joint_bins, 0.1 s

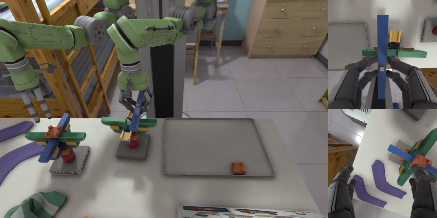R joints 35 -6 84 36 117 152 59, 448 -456 226, 0 0 -100, 92 39 0, 126, tips 18 -74 147, 18 74 147, -18 74 147, -18 -74 147. L joints -37 15 73 19 127 138 -114, 489 -114 224, -1 1 -100, -15 -99 -1, 13, tips 18 14 146, 18 -15 146, -18 -15 146, -18 14 145. Torso joints 726. Base. Camera 1000 -44 688, -73 3 -69, 6 100 -3

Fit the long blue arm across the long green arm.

128 128 128 128 128 128 128 255 128 128 128 128 128 128 128 128 128 128 128 128 125 137 116 128 132 122 135 0 128 128 128 128 128 128 128 128 128 128 128 128 128 128 128 128
